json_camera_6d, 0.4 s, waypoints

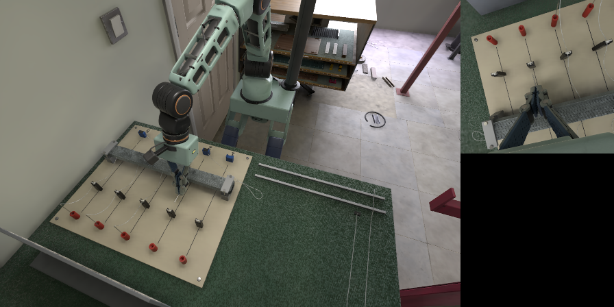R -147 103 671, -7 79 61, -94 -26 23, 0. Base. Camera 644, -2 -62 -78
{"arm": {"position": [-0.147, 0.103, 0.671], "rotation": [-0.346, 0.554, -0.758, -0.936, -0.264, 0.234], "gripper": 0.000}, "base": [0.000, 0.000, 0.000]}

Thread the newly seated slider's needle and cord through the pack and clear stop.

{"arm": {"position": [-0.154, 0.116, 0.661], "rotation": [-0.347, 0.552, -0.758, -0.935, -0.266, 0.234], "gripper": 0.000}, "base": [0.000, 0.000, 0.000]}
